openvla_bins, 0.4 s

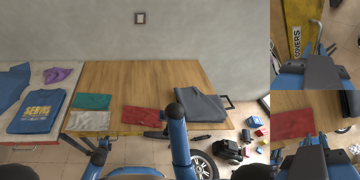R 178 176 727, 4 38 92, 99 10 -8, 28. L -189 343 834, 0 -6 100, 1 100 6, 28. Base. Head 0 52. Camera 1577, 0 -62 -78

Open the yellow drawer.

128 128 128 128 128 128 77 128 128 128 128 128 128 0 128 128 128 128 128
